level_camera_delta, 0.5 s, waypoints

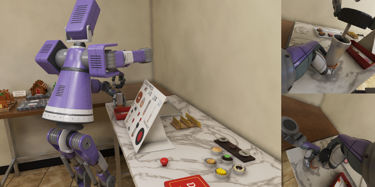R -184 390 1682, 0 100 0, 68 0 73, 53, tips 15 13 124, 23 80 125, 6 81 126, -11 43 56. L -182 544 1690, 10 65 -76, -99 0 -12, 33, tips 15 -13 125, 15 -79 125, 6 -43 64, -10 -42 56. Base. Camera 559, -1 26 96, 100 4 0

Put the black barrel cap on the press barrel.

R500537500500500500485t501516498i499492499m500492499r500500500 L500500500500500500484t505455485i506543484m500498500r500499502 B500500500
